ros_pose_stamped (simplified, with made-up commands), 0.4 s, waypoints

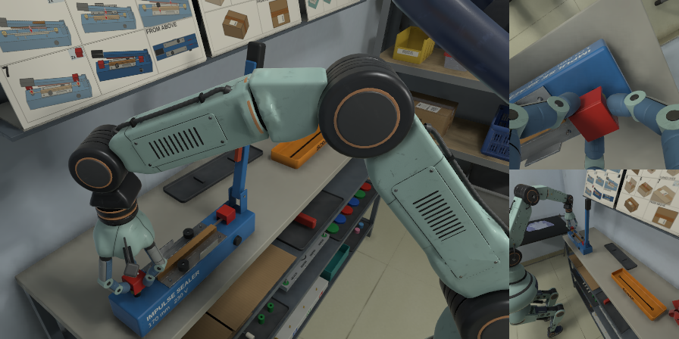R 474 254 949, 0 0 -100, 87 49 0, 29, tips 0 -22 147, 18 10 146, -22 13 147. Base. Camera 51 498 1489, 47 -68 -57, -82 -58 1
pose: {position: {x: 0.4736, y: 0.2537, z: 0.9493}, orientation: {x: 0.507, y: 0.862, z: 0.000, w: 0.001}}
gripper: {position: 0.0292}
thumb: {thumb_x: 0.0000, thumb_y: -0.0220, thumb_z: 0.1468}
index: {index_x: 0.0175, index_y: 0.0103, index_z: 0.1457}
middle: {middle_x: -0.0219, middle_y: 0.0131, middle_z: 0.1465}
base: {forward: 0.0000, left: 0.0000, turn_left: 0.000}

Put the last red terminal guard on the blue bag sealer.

pose: {position: {x: 0.4738, y: 0.2529, z: 0.9269}, orientation: {x: 0.504, y: 0.864, z: 0.000, w: 0.001}}
gripper: {position: 0.0138}
thumb: {thumb_x: 0.0000, thumb_y: -0.0084, thumb_z: 0.1413}
index: {index_x: 0.0062, index_y: 0.0036, index_z: 0.1404}
middle: {middle_x: -0.0057, middle_y: 0.0003, middle_z: 0.1384}
